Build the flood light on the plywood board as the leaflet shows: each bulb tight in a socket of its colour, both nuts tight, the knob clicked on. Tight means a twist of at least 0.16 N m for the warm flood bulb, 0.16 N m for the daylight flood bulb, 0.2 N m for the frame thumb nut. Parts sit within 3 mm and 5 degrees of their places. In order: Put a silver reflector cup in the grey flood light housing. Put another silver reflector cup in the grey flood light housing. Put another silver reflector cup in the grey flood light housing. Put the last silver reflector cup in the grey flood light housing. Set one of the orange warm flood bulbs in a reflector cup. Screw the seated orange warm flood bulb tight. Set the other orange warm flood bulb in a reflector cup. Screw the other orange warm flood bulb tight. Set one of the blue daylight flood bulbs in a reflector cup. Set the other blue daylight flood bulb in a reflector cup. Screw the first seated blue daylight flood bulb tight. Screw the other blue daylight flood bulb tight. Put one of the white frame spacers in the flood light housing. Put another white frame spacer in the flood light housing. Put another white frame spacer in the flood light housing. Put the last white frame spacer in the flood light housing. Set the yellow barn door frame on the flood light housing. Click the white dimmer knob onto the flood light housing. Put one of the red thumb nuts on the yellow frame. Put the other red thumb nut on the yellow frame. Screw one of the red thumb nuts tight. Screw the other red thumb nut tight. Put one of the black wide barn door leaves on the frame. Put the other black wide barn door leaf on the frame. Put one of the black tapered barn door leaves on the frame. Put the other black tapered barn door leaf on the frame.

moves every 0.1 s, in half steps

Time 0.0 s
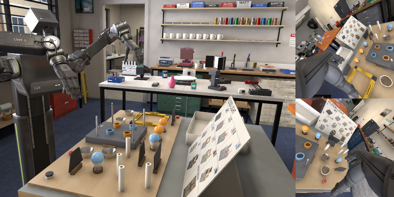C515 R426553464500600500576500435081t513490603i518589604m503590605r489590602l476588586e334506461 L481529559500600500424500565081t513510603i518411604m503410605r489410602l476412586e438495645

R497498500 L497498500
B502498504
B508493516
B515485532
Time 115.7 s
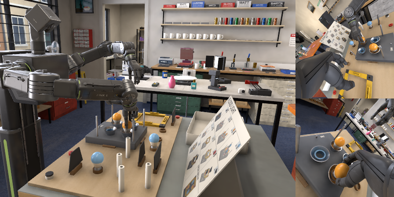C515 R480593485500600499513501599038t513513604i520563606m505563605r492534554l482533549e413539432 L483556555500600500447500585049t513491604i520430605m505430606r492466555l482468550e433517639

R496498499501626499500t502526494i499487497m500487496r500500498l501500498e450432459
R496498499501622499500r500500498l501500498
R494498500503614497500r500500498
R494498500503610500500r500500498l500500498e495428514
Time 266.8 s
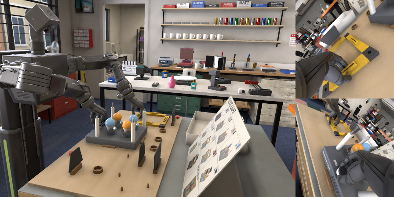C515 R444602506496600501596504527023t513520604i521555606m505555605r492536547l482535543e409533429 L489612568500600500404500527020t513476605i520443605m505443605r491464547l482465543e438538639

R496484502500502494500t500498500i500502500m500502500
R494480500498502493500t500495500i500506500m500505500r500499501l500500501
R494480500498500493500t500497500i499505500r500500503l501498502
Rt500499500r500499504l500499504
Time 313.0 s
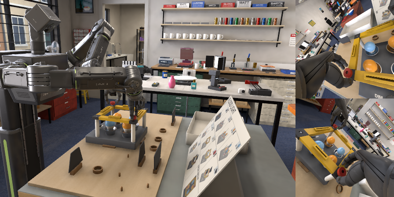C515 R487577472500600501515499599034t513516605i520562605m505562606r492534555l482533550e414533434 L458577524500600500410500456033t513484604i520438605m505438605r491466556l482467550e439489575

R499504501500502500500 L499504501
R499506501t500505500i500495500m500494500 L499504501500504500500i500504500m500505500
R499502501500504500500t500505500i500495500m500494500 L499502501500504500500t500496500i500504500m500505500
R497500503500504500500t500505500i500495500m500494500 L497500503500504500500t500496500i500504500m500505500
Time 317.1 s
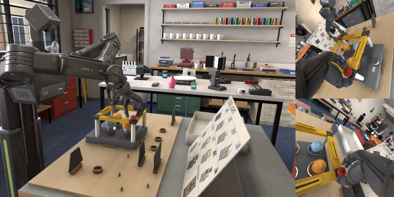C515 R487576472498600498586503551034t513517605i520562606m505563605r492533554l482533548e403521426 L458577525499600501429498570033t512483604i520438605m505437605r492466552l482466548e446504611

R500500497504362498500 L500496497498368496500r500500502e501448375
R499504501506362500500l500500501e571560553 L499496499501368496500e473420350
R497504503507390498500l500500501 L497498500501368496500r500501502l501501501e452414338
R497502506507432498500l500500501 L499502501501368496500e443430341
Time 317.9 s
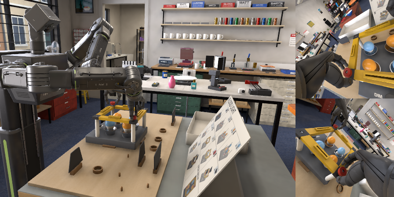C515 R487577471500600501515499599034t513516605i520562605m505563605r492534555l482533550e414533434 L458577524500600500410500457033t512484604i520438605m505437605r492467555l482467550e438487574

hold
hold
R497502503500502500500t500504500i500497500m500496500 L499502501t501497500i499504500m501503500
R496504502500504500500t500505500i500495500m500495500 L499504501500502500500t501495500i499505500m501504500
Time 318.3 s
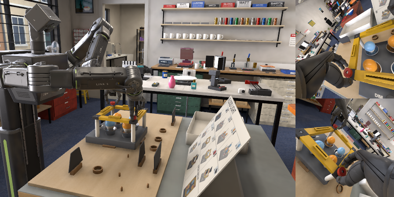C515 R487577472500600500515500599033t513517605i520562605m505562605r492534555l483532550e414533434 L458578524500600501410500456032t512483604i520439605m505438605r492467555l482467550e437487573

Rt500505500i500495500m500495500 L499504501500504500500i500505500m500504500
R499502501500504500500t500505500i500495500m500495500 Lt500496500i500505500m500505500
R499500501500504500500t500505500i500495500m500495500 L497500503499504499500t500496500i500505500m500505500
R499500501500512500500t499500500i500495500m500495500 L497500503499512499500t500496500i500501500
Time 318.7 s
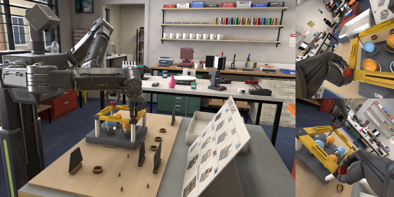C515 R487578472500600500517500599022t513522605i520556605m505556605r492534555l483532550e413533434 L458578524500600501409500458023t513479604i520444606m505443605r492467555l482467550e438487574

R499500501499546499500i500495500m500499500 L497498503500546500500t500496500m500500501
R499500501497586500500t500504499i500499500m500498499e450468456 L499500501500584500500t500496499i499504499m500502499e523514578
R496498502499616499500t500511498i499496499m500496498r500500499l500501499 L497500503500612500500t500491497i499507498m500505498r500500498l500500498
R497498503501630499500t501516496i498494498m500492497r500500497l500500498e445422471 L499500504500624500500t500486496i499509498m499507497
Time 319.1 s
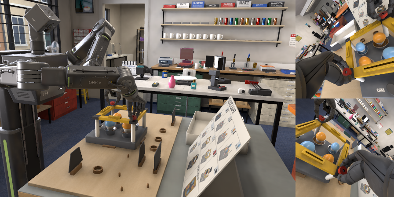C515 R487578472499600499545501589020t513522605i521554606m505556606r492534555l483532550e407529428 L458578524500600500401500486020t514477605i520445605m505444605r492467555l482467550e440489583

R497498503503632497500t501515495i498491497m499490496 L499498504500628500500t499486496r500500497l501500498e530550638
R497498503503630497500l500500498e482400522 L497498503500628500500t499486496i499508498m500506498l501500498e529570642
R497498503501628499500r500500498l501500498e502434530 L499500504497628500500r500500498e528588638
R499498501501630499500t501514496r500500498 L499500504497628500500m500507498r500500498l500500498e515578613
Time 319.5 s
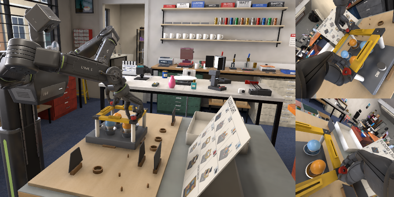C515 R487578472499600499596502526018t512525604i520553605m505556605r492534552l482533547e403514429 L458578524499600501422499562018t514476604i520446606m505445605r492467552l483467547e444498605

R497496500500630497500r500500498l501500498e537472548 L499500504497624500500t499487496r500500498l500500498e507560580
R497496500498626496500 L499498501497620500500e516576559
R497496500497626497500r500500498l500500498 L501498501496618499500t498488496i499509497r500500498l500500498e529608549
R497498500499628499500e564480593 L501498501496622502500
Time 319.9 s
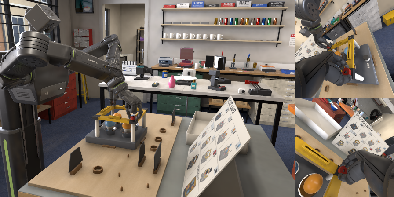C515 R487578472500600501589501455018t513524604i520554606m505555605r492533550l483533545e409509438 L458578524500600502480498598017t514475604i520446605m505445605r492467550l482467545e446510617

R497498500497632500500e565472615 L501500501496628502500
R496498499497634500500r499501498l500501499e564476628 L499500501497632503500t498487496r500499499l500499499
R496496502497608500500e549486609 L499500501497632503500
R496496502497566500500 L499498499497632503500e538546415
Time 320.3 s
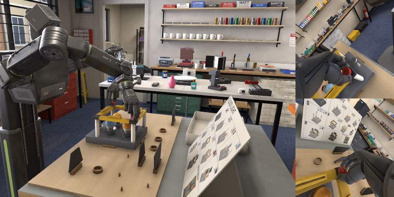C515 R487578472500600501536501407018t514524604i520554605m505555605r492534548l482534544e418505456 L458578525501600501551499586017t513475604i521446605m505444605r492466549l482466543e453525614

L497498497497606503500
Rt499514495m500492497r500501499l500501499 L497498497499566501500m500509497r499499499l500499499
L496498499
hold
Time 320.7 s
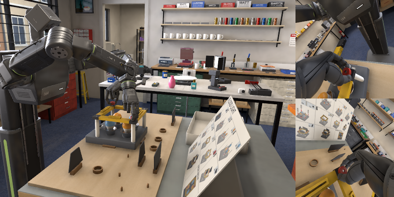C515 R488578472500600500524500403018t513524604i520554605m505555605r492535547l482535543e420505460 L458578525500600500584500554017t513475604i521446605m505444605r492465548l482465543e456529605

hold
hold
Rt499510497i499494498m500494498r500501500 L497498500500498500500t499491497i498506498m500505498r500499500
R494496500500490500500t500503499i500498499m500498499 L497496500500490500500t500497500i500502500m500502500
R494490500500454500500t500499500i500501500m500501500r500499500 L497492500500456500500t500501500i500499500m500499500r500501500e490486529
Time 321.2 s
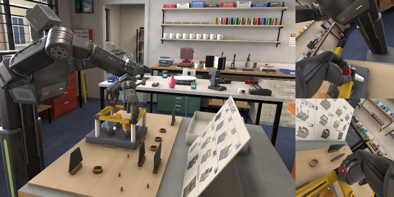C515 R488578472500600499524499403018t513524604i520554605m505555606r492535547l482535543e420505460 L458578525500600500584500554018t513476604i520446605m505444605r491465547l482465543e456529605

R496484502501412501500t500499500i500501500m500501500r500499500 L497486500500416500500t500501500i500498500m500499500r500501500e478470556
R496486502501380501500t499498500i500502500m500502500e444492407 L497486500500386500500t500502500i500498500m500498500e467456571
R496490502503366500500t499498500i500503500m500503500e440528376 L497490500500374500500t500502500i500498500m500498500e461444568
R496496502501364499500t499495500i499507500m500506500r500500501l500500501e439548375 L499496499497372500500t500506500i500494500m500495499r500500501l500500501e459428550
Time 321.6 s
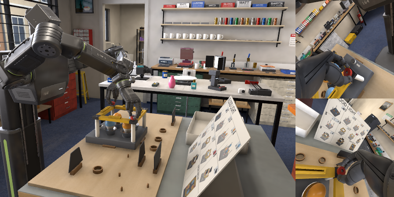C515 R487577472499600500573501431024t513521604i521558606m505558606r492534547l482535543e412504447 L458577525501600501543499590023t513478604i521443606m505441606r492466548l482465542e452522615

R497496500501366499500i499506499m500505499r500499505l500499503 L497496497497374500500t500505500i499494499m500496499l500501504
R499498499501372499500r500500504 L496496499497380500500r500501505l500501503
R497496500503378497500i500501500m500501500r500500503l500499504 L493496502497386500500t500502500i499499500r500501504l501501505e476436488
R497496500503378497500r500501503 L494496500497386500500e496476480
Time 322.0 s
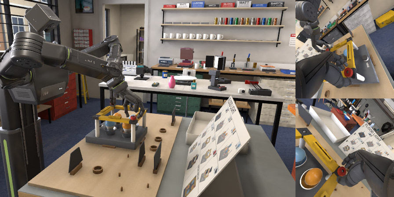C515 R487577472498600499600502498034t513517604i520563605m505562605r492534551l482534546e404511432 L458577525500600502475498597033t513483604i520437605m505437605r492467551l482466546e445508617

R499496499503372497500l500500502 L497498500497380497500r500500502l501501503
R501496499503366497500i500499500r500500503 L500496497497372497500r500500502l500501502
R503496497504364496500l500500501 L500496497498368496500l500500501e515464402
R500498497504362496500 L498496496498368496500r500500502l500500501e501444375
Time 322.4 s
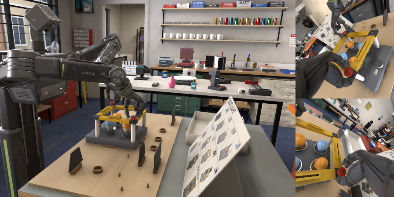C515 R487577472497600498576503565034t513517604i520562605m505562605r492534554l482534548e404524426 L458577525498600500418498557033t512483604i520438605m505437605r492467554l482467549e447505609

R499502499506362497500r500500501l501499502e567562549 L497498497501368496500e473412350
R496504502506384497500 L497500500501368496500e445398334
R496502504506426497500 L500502503503368497500e439416337
L499502504501390496500e450448372
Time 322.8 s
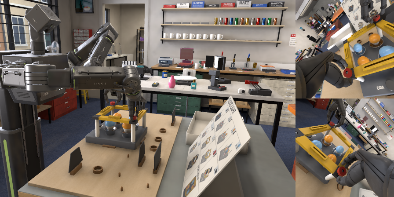C515 R487577472500600500519500598033t513517604i520562605m505562605r492534555l482533550e413532433 L458577524499600499401499486033t512483604i520438605m505437605r492467555l482467550e442491584

L497500503503430497500
hold
hold
L499500504500496500500
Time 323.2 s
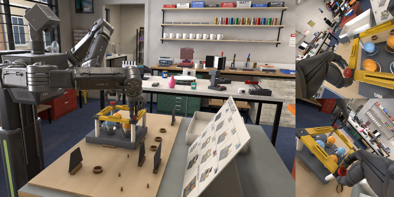C515 R487577472500600500515500599033t513517604i520562605m505562605r492534555l482533550e414533434 L458577524500600500410500457033t512483604i520438605m505437605r492467555l482467550e438488574

hold
hold
hold
R499498501
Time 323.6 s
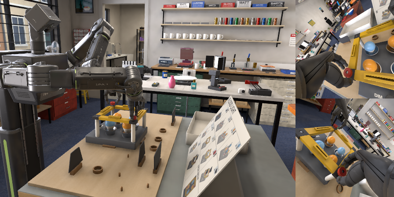C515 R487577472500600500515500599033t513517604i520562605m505562605r492534555l482533550e414533434 L458577524500600500410500456033t512483604i520438605m505437605r492467555l482467550e438488574

R499500501t500505500i500495500m500495500 L499500501500502500500t500495500i500505500m500505500
R499502501500502500500 L500504503
R499504501500504500500i500495500m500494500 L499504501500504500500i500505500
Rt500504500i500495500m500494500 L499504501500504500500t500496500i500505500m500505500
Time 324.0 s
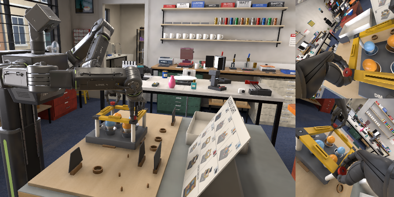C515 R487578472500600500516500599024t513521604i520557605m505558606r492534555l482533550e414533434 L458578524500600500410500457024t513479604i520443605m505442605r492467555l482467550e439488574

R497500503500504500500t500504500i500495500m500494500 L499502501500504500500t500501500i500505500m500505500
R497500503500504500500t500501500i500495500m500497500 L497500503500504500500i500505500m500505500
R497500503500526500500t500503500i500498500m500498499 L497500503500526500500t500499500i500501500m499500500
R497500500497566500500t501509498i499497499m500496498r500500499l500500499 L499500501500564500500t501492499i499503499m500502499e503496547
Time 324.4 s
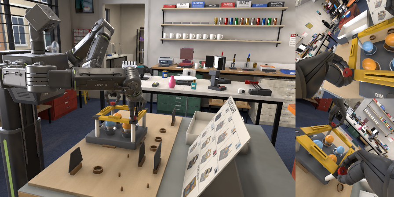C515 R487578472500600500524500597021t512521605i520554606m505554606r492534555l482533550e413533433 L458578524500600500406500465022t513480605i520446606m505445605r492467555l482467550e439488575

R497498500499604499500t502515496i499495498m500494497r500500497l500500498e443456452 L499500501499600499500t501487497i499506498m500504498r500500498l500500498
R496498502499626499500t502515495i499493497m500493497 L497498503499620499500t501484495i499508497m500506497l501500498
R497498503503632497500t502515496i499491497m500491497l501500498 L496498504500628500500t501485496r500500497e527538632
R497498503503630497500i499490497r500500498l501501498 L497498503500628500500i499509497m500507498l501500498e539570646
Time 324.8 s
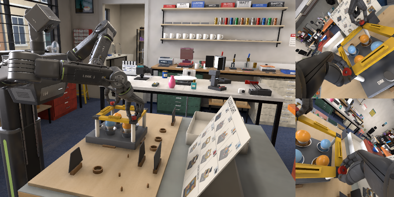C515 R487579471499600498581502559018t512524604i520554605m505554605r492534553l483533548e404523427 L458579524500600501405499531018t513477604i520446605m505446605r492467553l483467548e440489590

R496498504503628497500t503514496r500500498e492416526 L497498503499626501500r500500498e538590647
R496496504501630499500i498492498r500500498l500500498e513448534 L497498503497626500500i498510497r500500498l500500498e526592631
R497496503500630497500 L497498503497626500500r500500498l500500498e512574599
R496496502498628496500t504515496r500500498l500500498 L499498501497622500500e510566569
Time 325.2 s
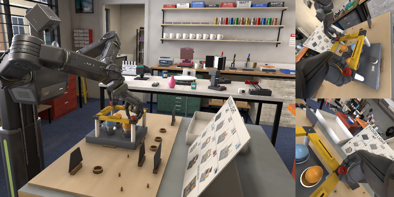C515 R487579472498600500599502489018t512524604i520554605m506554606r492534551l482533545e404512431 L458579524499600502449498586018t513476604i520446605m506446605r492467550l482467546e445503612

R496496502498624496500 L499498501496618499500t500487496r500500498l500500498e522594553
R497498503497626497500e561478587 L499498501496620502500
R499498501497630500500i499490497r500501498l500501499e567478604 L500498503496624502500
R499498501497634500500e568476624 L499498501497628503500
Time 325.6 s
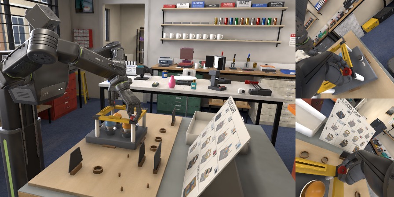C515 R487579471499600501567501426018t513524604i520554605m506553606r492535548l482534544e412508444 L458579524501600502516498599018t513476604i520445605m506446605r492467549l482467544e449517618

R499496501497626500500e561484622 L499498501497632503500r500499499l500499499
R499496504496588499500 L499498501499632504500
Ri498492497r499501499l500501499 L497498500499622504500e534538417
R497496503497518500500 L497498500499586504500
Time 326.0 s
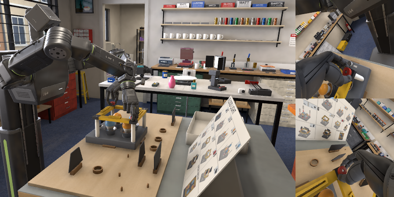C515 R487578472500600500526500403018t512523604i520554605m506553606r492535547l482535543e419506459 L458579524501600500577499564018t513476604i520445605m506445605r492466548l482466543e455528609

Lm499508496r499499499l500499499
hold
Lt500489497i499509497m499506497
L496498502500502500500t500491498i499508498m500505498r500499500
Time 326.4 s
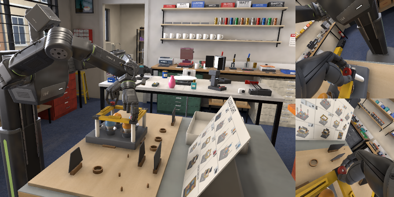C515 R487578472500600500524500403018t512523604i520554605m506553606r491536547l482535543e420506460 L458579524500600500584500554018t513477604i520446605m505446605r491465547l482465543e456529604

hold
Rt503515496i499492498
Rt502507498i500496499m500496498 L499498501t500495499i500503499m500502499
R499496501500498500500t500499500i500501500m500500501 L499498501500498500500t500499500i500499500m499500500r500501500
R499492501500470500500m500501500 L499494501500470500500t500501500m500499500
